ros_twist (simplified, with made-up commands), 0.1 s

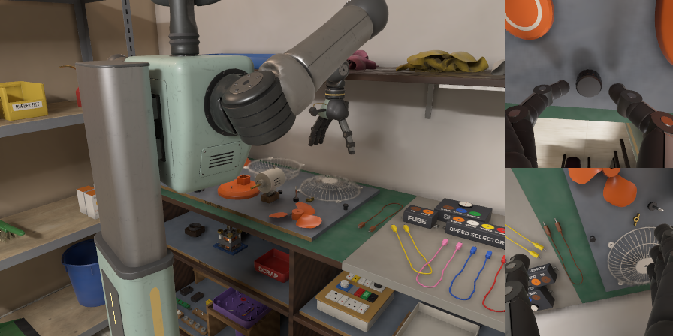R 558 22 1046, 0 0 -100, 0 100 0, 126, tips 0 -75 145, 23 74 147, 0 74 147, -23 74 147. L 322 514 821, -1 0 -100, 23 -97 0, 42, tips 0 31 145, 23 -103 129, 0 -29 146, -23 -103 129. Base. Camera -350 -791 1369, 56 77 -31, 80 -59 -2

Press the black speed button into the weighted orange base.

right_twist: {linear: {x: 0.000, y: 0.000, z: 0.000}, angular: {x: 0.00, y: 0.00, z: 0.00}}
right_gripper: {position: 0.126}
right_thumb: {thumb_x: 0.000, thumb_y: 0.000, thumb_z: 0.000}
right_index: {index_x: 0.000, index_y: 0.000, index_z: 0.000}
right_middle: {middle_x: 0.000, middle_y: 0.000, middle_z: 0.000}
right_ring: {ring_x: 0.000, ring_y: 0.000, ring_z: 0.000}
left_twist: {linear: {x: 0.002, y: 0.003, z: -0.020}, angular: {x: 0.00, y: 0.00, z: 0.00}}
left_gripper: {position: 0.042}
left_thumb: {thumb_x: 0.000, thumb_y: 0.000, thumb_z: 0.000}
left_index: {index_x: 0.000, index_y: 0.000, index_z: 0.000}
left_middle: {middle_x: 0.000, middle_y: 0.000, middle_z: 0.000}
left_ring: {ring_x: 0.000, ring_y: 0.000, ring_z: 0.000}
cmd_vel: {linear: {x: 0.000, y: 0.000}, angular: {z: 0.00}}
